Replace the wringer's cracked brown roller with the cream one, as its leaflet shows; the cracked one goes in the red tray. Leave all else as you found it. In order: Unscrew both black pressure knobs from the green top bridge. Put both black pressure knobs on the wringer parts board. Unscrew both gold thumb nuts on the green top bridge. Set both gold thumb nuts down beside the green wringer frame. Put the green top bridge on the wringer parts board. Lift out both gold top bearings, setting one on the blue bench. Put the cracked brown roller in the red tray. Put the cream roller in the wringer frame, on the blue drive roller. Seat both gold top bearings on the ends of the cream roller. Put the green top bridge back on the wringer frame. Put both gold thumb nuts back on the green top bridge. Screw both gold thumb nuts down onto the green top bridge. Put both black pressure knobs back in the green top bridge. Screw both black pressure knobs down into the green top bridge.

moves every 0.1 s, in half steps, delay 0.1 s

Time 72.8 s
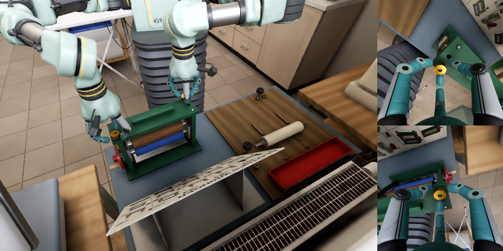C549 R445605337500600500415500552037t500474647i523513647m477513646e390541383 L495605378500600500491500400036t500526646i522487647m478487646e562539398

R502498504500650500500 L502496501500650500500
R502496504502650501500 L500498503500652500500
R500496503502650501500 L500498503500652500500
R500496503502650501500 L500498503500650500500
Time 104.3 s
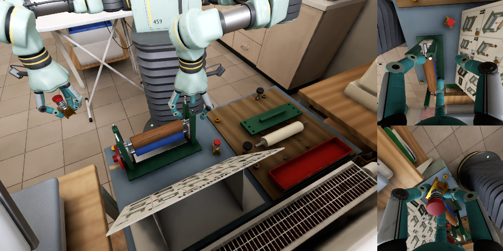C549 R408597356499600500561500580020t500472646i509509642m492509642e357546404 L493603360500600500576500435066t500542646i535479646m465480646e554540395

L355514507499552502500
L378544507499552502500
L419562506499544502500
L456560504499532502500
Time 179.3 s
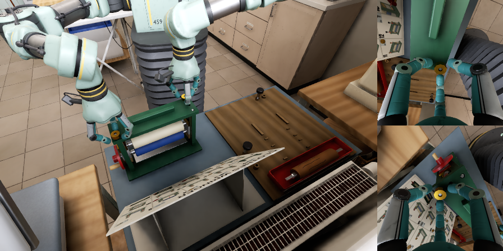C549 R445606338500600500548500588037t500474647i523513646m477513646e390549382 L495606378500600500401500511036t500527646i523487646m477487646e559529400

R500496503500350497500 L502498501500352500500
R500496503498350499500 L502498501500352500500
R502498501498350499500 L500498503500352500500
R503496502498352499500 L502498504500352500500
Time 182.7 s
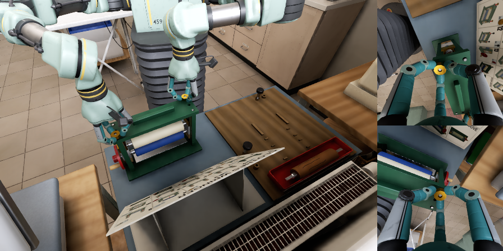C549 R445606338500600500401500488020t500483645i515509645m484509646e391540383 L495606378500600500547500412020t500517646i515491646m484492646e562539398

R500494503500652503500i485491491 L502496504500648500500i481511489
R502494504500652503500e502528497 L500496503500650500500
R502494504500652500500 L502496504500650500500
R502494504500652500500 L502496504500648500500
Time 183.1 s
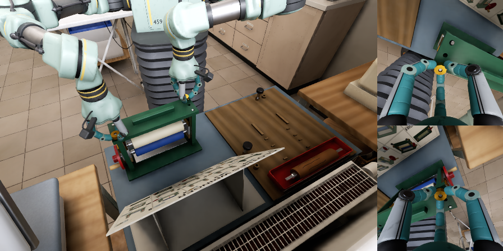C549 R445606338500600500428500569020t500483645i515509645m485509646e390544382 L495606378500600500463500407019t500517646i515492646m484492646e561534399

R502494504500650500500 L502496504499648502500
R502494504500650503500 L502496504500648500500
R502494504500652503500 L502496504500650500500
R502496504502652501500 L502496504500648500500
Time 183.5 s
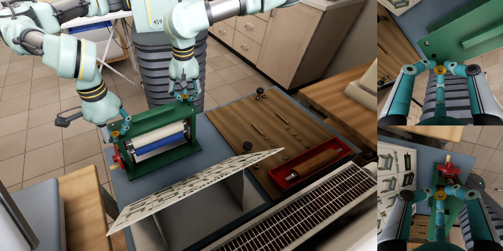C549 R445606338500600500508500600019t500483645i516509645m485509646e390548382 L495606378500600500405500468019t500517646i515492646m484492646e560530399

R502496504502652501500 L502496504499648502500
R502494504502652501500 L502496504499648502500
R502494504502652501500 L502496504500650500500
R502494504500652503500i483492491m516489490 L503496502500650500500
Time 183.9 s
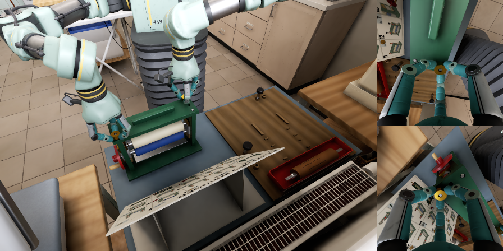C549 R445606338500600501583500556019t500483645i516508645m485509645e390553382 L494606378500600500415500552019t500517646i515492646m484492646e559527400

R502496504500650503500 L503496502500648500500
R503496502500650503500e515540497 L503496502500648500500
R503496502500650500500 L505496504500648500500
R503496502500652500500 L503496502500648500500
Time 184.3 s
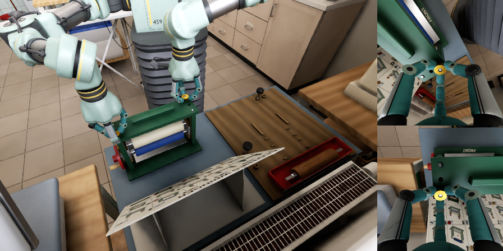C549 R445606338500600500596500472019t500483645i516509645m485509645e391559382 L494606378500600500485500599019t500517646i515492646m484492646e558524400

R503496502499644502500 L503496502500640500500
R503496502500602503500 L503496502500600500500
R503494502500554500500 L503496502499554502500
hold
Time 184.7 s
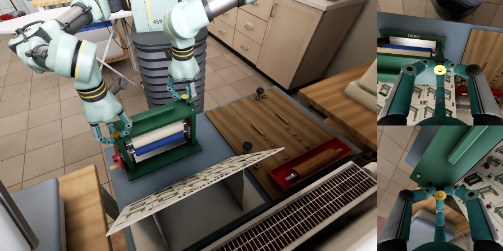C549 R445606338500600500551500414019t500482645i515509645m485508645e392563382 L494606379500600500554500584019t500517646i515492646m484492646e557523401

R503494502500504500500 L503496502500506500500
hold
hold
hold
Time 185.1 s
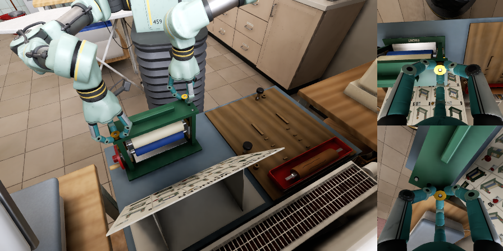C549 R445606338500600501547501412019t500482645i515509645m484508645e392563382 L494606379500600500559500581019t500517646i515492646m484492646e557523401

R503496502500496500500t500507497i492496496m509495495 L503496502500496500500t500493497i490505495m511505495
R503496502500484500500t500499500i499500500m501500500 L503496502500484500500t500501500i499500500m501500500
R503496502498444499500t500499500i501501500m499501500 L503496502500444500500t500502500i501499500m499499500
R502496501498400499500t500498500i502501500m498501500 L503498502500400500500t500503500i502499500m498499500
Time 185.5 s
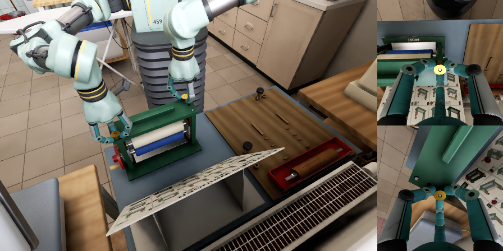C549 R445606338500600501556500417023t500480646i516509645m482508646e392562382 L495606379500600501550499587023t500519646i518491647m483490646e557523401

R500496503498368499500t500497500i504502500m498502500 L502498501500370500500t500503499i502498499m497499499
R500496503498354499500t500495500i505502501m496503500 L502498501500358500500t500505500i505497499m494498500
R500496503500352500500t500495500i504502501m496503500 L500498503500354500500t500505500i504497500
R500498503500350500500i503502501 L500498503500352500500t500504501
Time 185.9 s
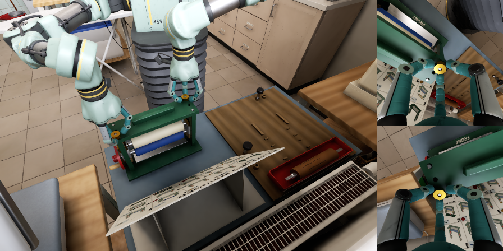C549 R445606338500600500599500484032t500475646i520511646m479511646e391557382 L495606378500600501474499596033t500524646i521488646m478488646e558525400

R500496503500350500500m498502500 L500498503498352499500
R500498503500350497500i502501500 L502498504498352499500m500499500
R500496503500350497500 L502498504500352500500
R500496503498350499500i501501500 L500498503500352500500
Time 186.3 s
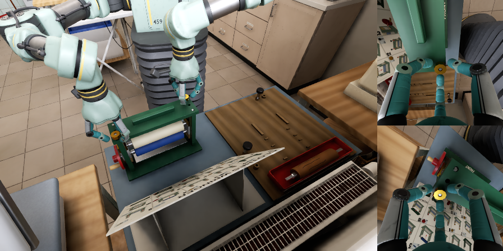C549 R445606338500600501575500566037t500474646i522513646m477513646e390551382 L495606378500600500409500542036t500526646i522487646m477487646e559528400

R500496503498350499500 L500498503500352500500
R502496504498350499500 L500496503500352500500
R500496503498350499500 L502498504500352500500
R500496503498350499500 L500498503500352500500
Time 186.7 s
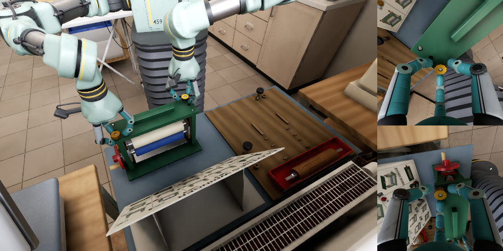C549 R445606338500600500497500600037t500474646i523513646m477513646e390546382 L495606379500600501409500458036t500526646i522487646m478487646e560531399

R502496501498352499500 L502498501498354499500
R502498504500352500500 L500498503500354500500
R503498502500350500500e508490499 L500498503500352500500
R500498503500350500500 L500498503500352500500
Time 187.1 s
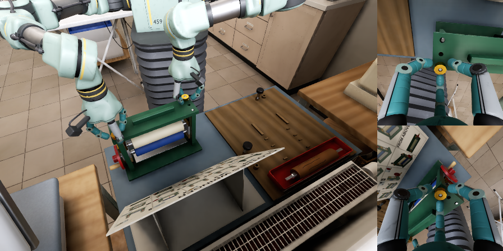C549 R445606338500600500422500562037t500474646i523513646m477513646e391543382 L495606379500600500473500404036t500526646i522487646m478487646e561535399

R500496503500350497500 L502498501500352500500
R500496503500350497500 L502498501500352500500
R502496501498350499500 L502498504500352500500
R500498503498350499500 L500496503500352500500
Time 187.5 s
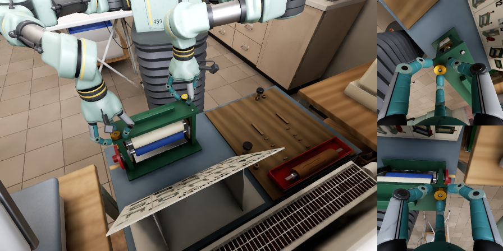C549 R445606338500600500402500479037t500474646i523513646m477513646e391540383 L495606378500600500556500417036t500526646i522487646m478487646e562540398

R502496504498350499500 L500498503500352500500
R500496503500358500500 L500498503500360500500
R500498503500398500500 L500498503500402500500
L500498503500448500500
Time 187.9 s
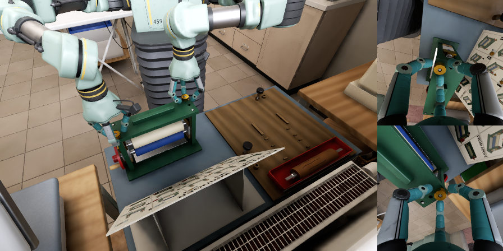C549 R445606338500600500448500415037t500474646i523513646m477513646e392537383 L495606378500600500598500482036t500526646i522487646m478487646e562545398

R500498503
R500496503500496500500
hold
L500496503500500500500
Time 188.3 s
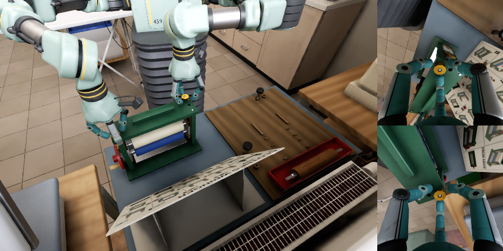C549 R445606338500600501455500411037t500474646i523513646m477513646e392537383 L495606379500600500599500490036t500526646i522487646m478487646e562545397

hold
Rt500507500i494496500m506496500 Lt500492500i493504500m506504500
Rt500511500i491494500m509495500 Lt500498500i498501500m502501500
Rt500508500i494496500m507496500 Lt500493498i491505497m509505497
Rt500504499i494497498m506497498 Lt500495500i496502500m504502500
Rt500507496i490494494m510494494 Lt500496501
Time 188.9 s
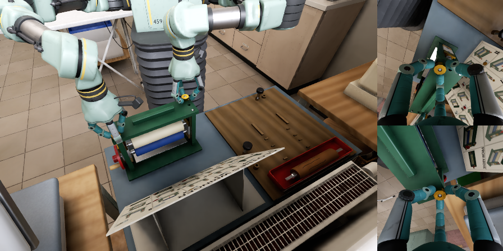C549 R445606338500600501455500411022t500481647i516509647m483510647e392537383 L495606379500600500599500490023t500520646i516491645m483490645e562545397

Rt500512493i484491490m516490490 Lt500501500i499500500m501501500
Lt500494496i491505495m509505495
Rt500512494m516491491 Lt500488493i484509490m516509490
R500496503500526500500 L502500501500526500500m515509491
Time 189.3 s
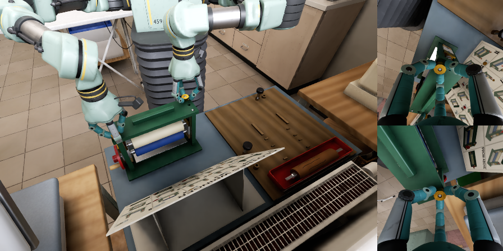C549 R445606338500600501455501411019t500482645i515508645m484509645e392537383 L495606378500600500599500490021t500518646i516491646m484491646e562545397

R500496503500574500500 L502498501500572500500m514508492
R500496503500616500500i485493492 L500498503500614500500i486508492
R500496503499640502500 L500498503500638500500i486509492
R500496503500648503500t500510495i487495493m513491492 L500498503500646500500t500488495i484510491m517507491
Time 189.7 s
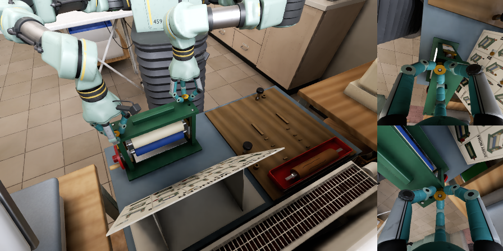C549 R445606338500600501421501438019t500482645i515507645m485509645e391538383 L495606378500600500586500449019t500518645i515491645m484492645e562541398

R502496504500652503500t500511494i485494492m515490491 L500498503500648500500t500488494i484511490m518507490
R502496504500652500500t500513494i483493491m516488490 L502496504499648502500
R502496504500652500500 L502498504499650502500
R502496504500652500500e505528494 L502498504500650500500
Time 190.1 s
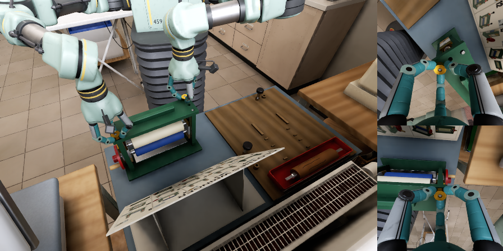C549 R445606338500600500402500522019t500483645i515508645m485509645e390541383 L495606378500600500517500401019t500518645i515491645m484492645e561536398

R502496504502652501500 L502498504500648500500
R502496504500652503500 L503496502500648500500m518506491
R502496504500650503500 L503496502500648500500
R503496502500650503500 L503498502500648500500
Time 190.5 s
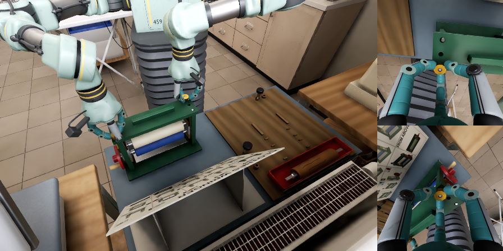C549 R445606338500600500456500590019t500483645i515508645m485509645e390545382 L495606378500600500435500424019t500518645i515491645m484492645e560532399

R503496502502652501500 L503498502499648502500
R503496502500652500500 L503498502499650502500
R503496502500652500500e505532496 L503498502500650500500
R503496502500652503500 L503498502500650500500
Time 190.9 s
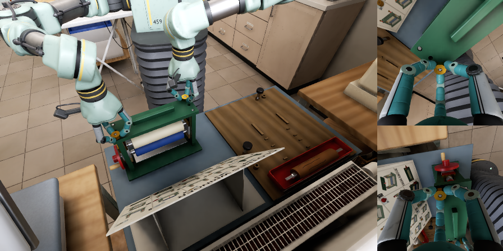C549 R445606338500600500541500591019t500483645i515508645m485509645e390549382 L495606378500600500400500500019t500518645i515491645m484492645e559528400

R503496502502652501500 L503498502500648500500
R503496502502650501500 L503498502500648500500
R503496502499650502500 L503498502500648500500
R503496502500650503500i482494491m515487490 L502498501500648500500
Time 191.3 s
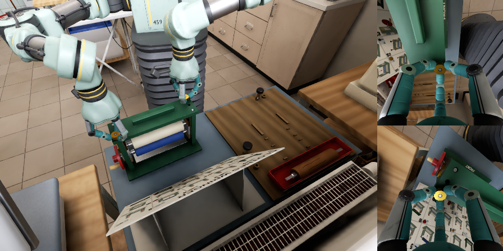C549 R445606338500600501597500526019t500483645i515508645m485509645e390554382 L495606378500600500436500577019t500518645i515492645m485492645e558526400

R503496502500652503500e515540497 L503498502500648500500i483511490m518505491
R502496501502652501500 L502498501500650500500
R502496501500652500500 L503498502500650500500
R502496501500626500500 L500498503500624500500
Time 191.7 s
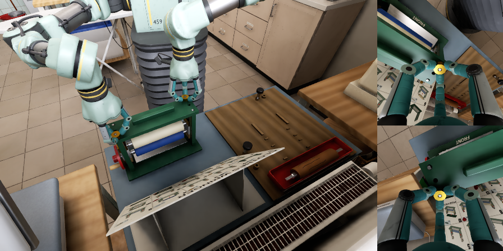C549 R445606338500600501581500441019t500482645i515508645m484508645e392561382 L495606378500600500518500598019t500518645i516492645m485491645e557523400

R502496501499578502500 L500496503500576500500
hold
Lt500493497i487506493m511504495
Lm510504495
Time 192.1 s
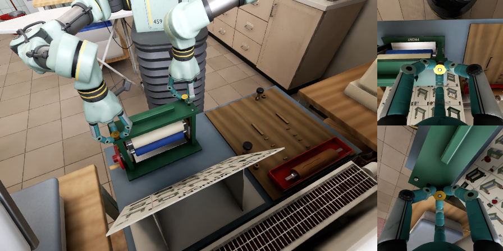C549 R445606338500600500547500412019t500482646i515508645m484508645e392563382 L495606378500600500558500582019t500518645i516492645m486490645e557523401

hold
Lm511505495
hold
R499496502500498500500t500507497i492497496m509494495 Lt500496499i493503497m506502498
R499496502500494500500t500501500i499500500m501500500 L502498501500494500500t500499500i500500501m501500500
R499496502500466500500t500499500i501501500m499501500 L502498501500468500500t500501500i501499500m499499500
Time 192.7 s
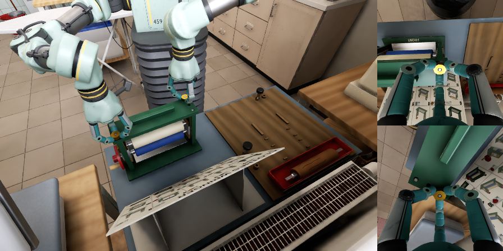C549 R445606338500600500548500412021t500481646i515508645m483508646e392562382 L495606378500600500557500582021t500519646i517492646m485490646e557523401

R500498503498422499500t500497500i502501500m498501500 L500498503500422500500t500503500i502499500m498499500
R500498503498382499500t500497499i503502499m497501499 L500498503500384500500t500504499i503498499m497498499
R500498503500360497500t500495500i505503500m496503500 L500498503500362500500m497499500
R500496503500352500500i505503501m496503501 L502498501500356500500t500502500
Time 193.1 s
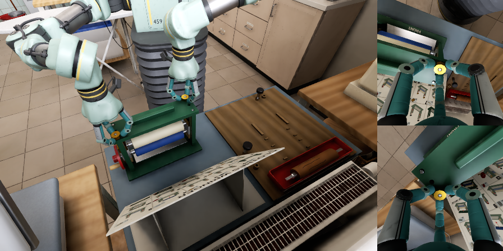C549 R445606338500600500588500452028t500477646i519511645m480510645e391559382 L495606378500600500505500600028t500523645i520490645m482488645e557524400

R502496504500350500500t500497501m497503501 L502498504500352500500t500502501i502498501m497499501
R502496504500350500500t500498501 L502498504500352500500t500503501i502498501m497499501
R502496504500350497500i501501500 L502498504498352499500i502498501m497499501
R502496501500350497500t500499500i501501500 L502498501498352499500
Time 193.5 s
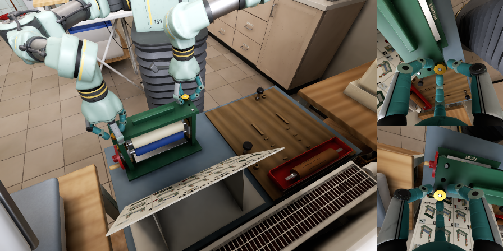C549 R445606338500600500593500537036t500474647i522513646m477513646e390553382 L495606379500600501428500569034t500525646i522488646m479487646e558526400

R500498503498350499500 L500498503500352500500i501499500m498500500
R500498503498350499500 L500498503499352502500
R500496503498350499500 L502498504500352500500m499500500
R502496501498350499500 L502498501500354500500
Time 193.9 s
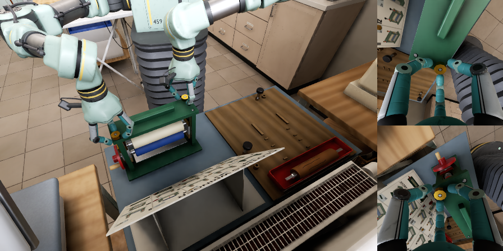C549 R445606338500600500530500595037t500473647i523513646m477513646e390548382 L495606378500600500401500489036t500526646i523487646m477487646e560529399

R502496501498350499500 L500498503500354500500
R500498503500350500500 L500498503500352500500
R500496503500350500500 L500496503500352500500
R502496504498350499500 L500498503500352500500
